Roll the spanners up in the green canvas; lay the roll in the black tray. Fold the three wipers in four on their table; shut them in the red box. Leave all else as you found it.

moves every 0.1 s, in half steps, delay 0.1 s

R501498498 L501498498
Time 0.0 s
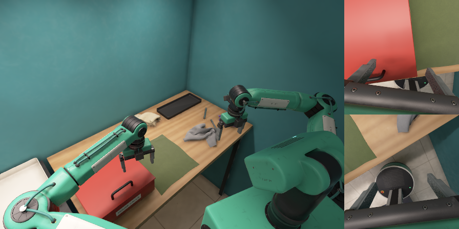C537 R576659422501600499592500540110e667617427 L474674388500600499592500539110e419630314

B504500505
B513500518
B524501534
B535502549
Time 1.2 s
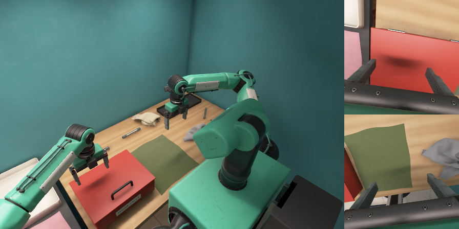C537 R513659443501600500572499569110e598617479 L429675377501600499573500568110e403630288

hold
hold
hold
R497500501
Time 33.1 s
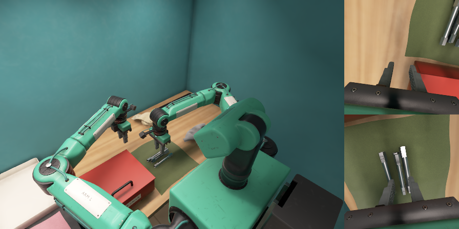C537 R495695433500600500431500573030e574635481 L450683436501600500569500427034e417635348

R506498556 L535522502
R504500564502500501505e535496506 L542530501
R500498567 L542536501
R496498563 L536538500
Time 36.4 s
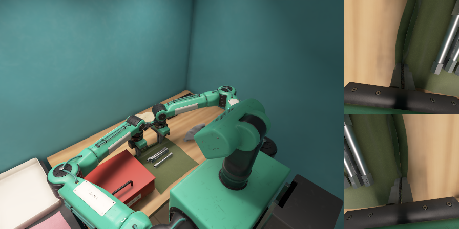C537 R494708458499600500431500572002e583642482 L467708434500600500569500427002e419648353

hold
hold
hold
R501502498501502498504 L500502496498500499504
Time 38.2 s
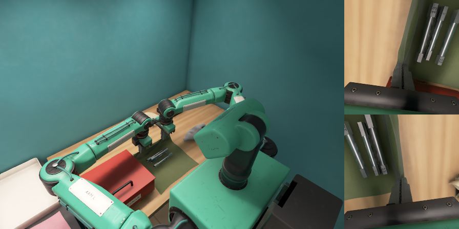C537 R500694452491599510432487572002e591636483 L473694427491599510568513428002e417639350

R526484470511500510500 L526486470510500512500
R525492472513500511500e520490501 L525492472510500512500
R524500474513500511500 L526500475511500510500
R522506473511500510500 L524506474513500511500
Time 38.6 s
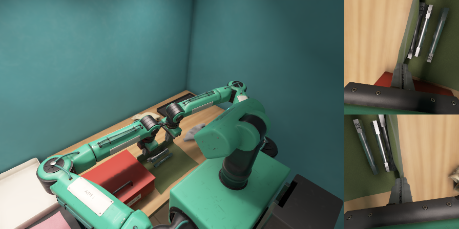C537 R506692446483597518434475571002e595634482 L478693421483597518567524430002e417636350

R521510475511500510500 L524510474513500511500
R521514475511500510500 L523512476510500512500
R523518476509500509500 L523518476509500509500
R523520476509500509500 L523520476507500508500
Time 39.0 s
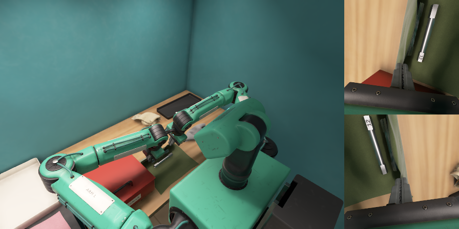C537 R510695441476594526436465568002e597636483 L483696416476594526564535432002e418637351

R520522477507500508500 L520522477507500508500
R517522479506500505500 L517522479506500505500
R512518486505500504500 L512518484505500504500
R508512488504500502500 L508512488503500504500
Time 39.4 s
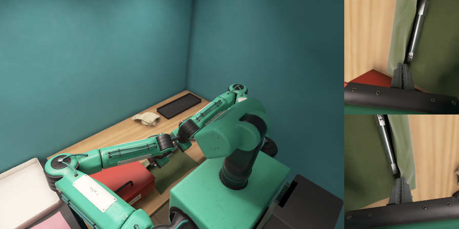C537 R514700438471591530438459567002e597639483 L487700412472591530563541434002e420639354

L505506494
Le498496499
hold
hold
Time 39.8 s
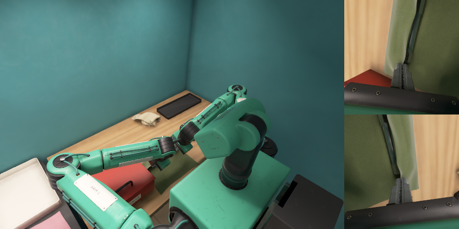C537 R515701437472591531438458566002e597640483 L487701412471591530562542434002e420638354

hold
hold
R499498497497500496511 L501498498495500496512
R499498497493500492525 L501498498491500491525
R501498498489500490500 L499498497490500488500
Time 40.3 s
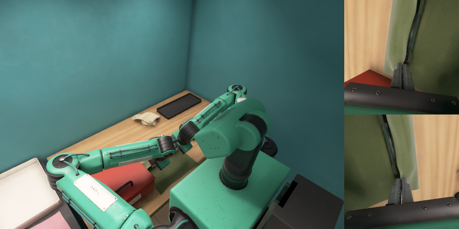C537 R514701437474592528437462567025e596639483 L487701412474593527564537432002e420639354

R501498498487500489515 L499498497490500488538
R501498498487500489500 L501496498490500488500
R500498496489500490500 L501498498491500491500
L499498497494500495500
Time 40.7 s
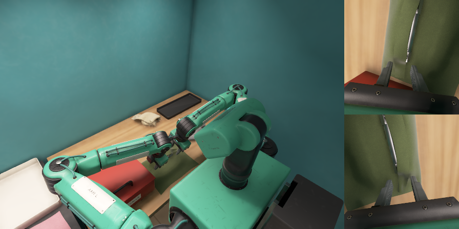C537 R515701437481596520434473570040e597639483 L487701412482596520566527430040e419640352

R499498497499498497500
R501498498
R501498498500500500500
R501496498500502500506 L501496498
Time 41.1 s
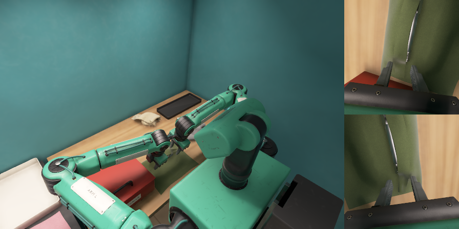C537 R515701437482597519434474570040e597639483 L487701412483597519566526430040e418640352

R498492499495500496500 L502488496495500496500
R496484498491500491510e494484499 L503474495489500490500
R496476498487500489500 L501460494486500484500
R496474498486500487504 L503452495481500480500
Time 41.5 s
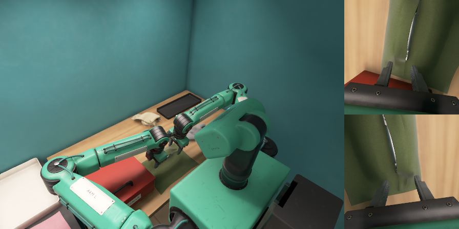C537 R514698437487598513433482572056e596636483 L488696411489599512568516428040e418639351

R496478498488500488500 L501450494480500481500
R495484497491500491506 L495450496483500485500
R490490493494500495500 L475450501491500491500
R482496487497500496511 L453452506497500496500e486476473
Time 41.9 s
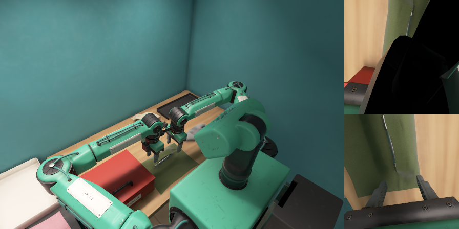C537 R513695437494600506432492573066e594635483 L486686411500600500569500427040e417636349

R469498481497500496500 L429454508
R463500475497500496511 L412458508
R458498473495500496500 L402466510
R460498473495500496509 L403474512
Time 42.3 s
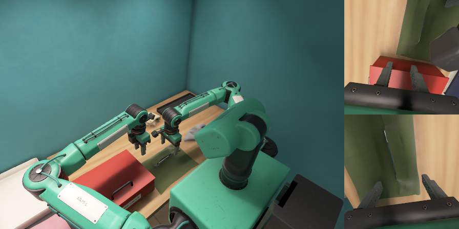C537 R505695433498600503432496573088e583635482 L468677414501600500569500427040e412633340

R465498476496500498500 L407482512
R470498479496500498503 L412492510
R478498482 L418498509e491502478
R484500488498500499500 L418500509e492502480
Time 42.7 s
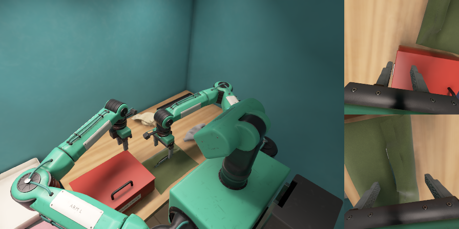C537 R498695428499600500432499573100e574635481 L448675417501600500569499427040e409633333

R492500494 L417500510e495500484
L417504510
L417506510
L418506509
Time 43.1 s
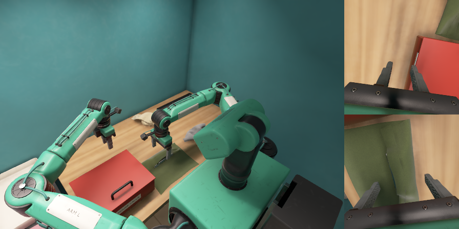C537 R497695428500600500432500573100e573635480 L430676420501600500568499427040e408634330

L423508507
L432510507
L448508506
L468506502
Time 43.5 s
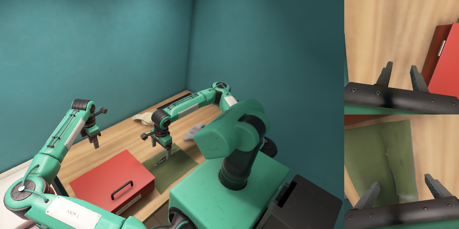C537 R497695428500600500431500573100e573635481 L415678422501600500569499427040e408635330

L484502501
hold
hold
hold
hold
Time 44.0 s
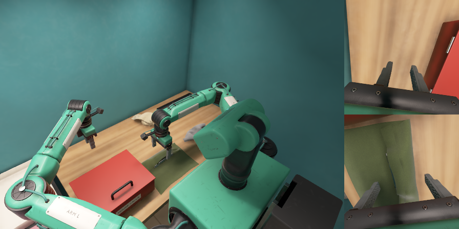C537 R497695428500600500431500573100e573635480 L413679423500600500569500427040e408636330

hold
L504498500
hold
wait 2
R501508498e496496498
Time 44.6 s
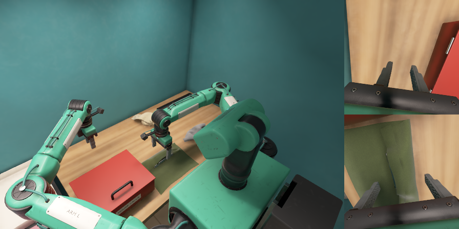C537 R497695428500600500431500573100e573635481 L413679423500600500569500427040e408636330

R501518498500500500496e497506501
R503530499e497520501
R502538501e497524501
R502540501e496522498
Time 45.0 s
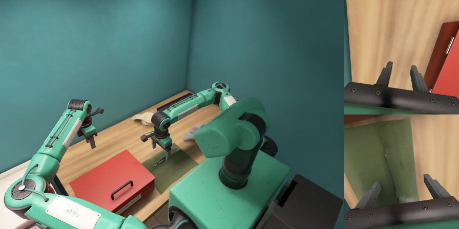C537 R497700428500600500431500573096e573638481 L413679423500600500569500427040e408635330

R500532500500500500496 Le502500505
R501524498 L502498496
R501514498
R502510496
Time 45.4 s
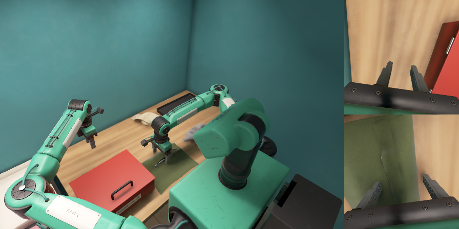C537 R497707428500600500432500573092e572640481 L413678423500600500569500427040e408635330

hold
hold
R503498499500500500494
hold
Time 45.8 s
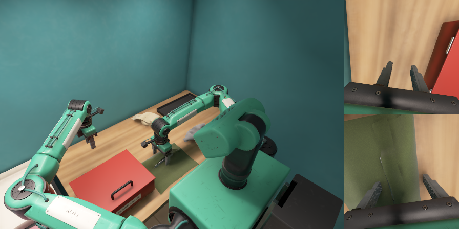C537 R497707428500600500432500573092e572640481 L413679423500600500569500427040e408635330

R500498500
hold
hold
R503498499500500500494
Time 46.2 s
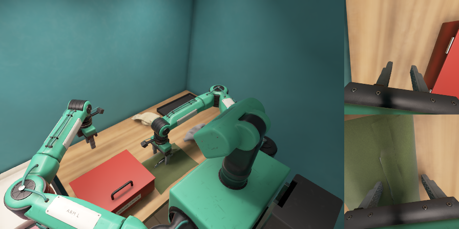C537 R497707428500600500432500573086e572640481 L413679423500600500569500427040e408635330

hold
R500500500500500500494
R497500501
R496498503500500500494
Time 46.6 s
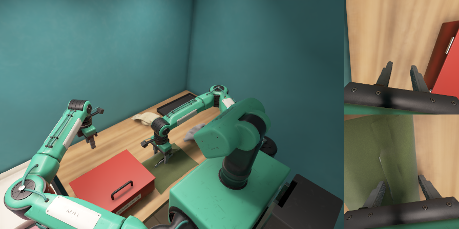C537 R496707428500600500432500573074e572640481 L413679423500600500569500427040e408635330

R498498504
R498498504502500501494
R496498503
R496498505500500500494
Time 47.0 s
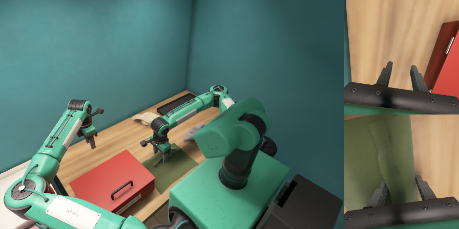C537 R496707429500600500432500573062e571640480 L413679423500600500569500427040e408635330

R496498505
R496498505500500500494
R496498503
R498498504500500500494
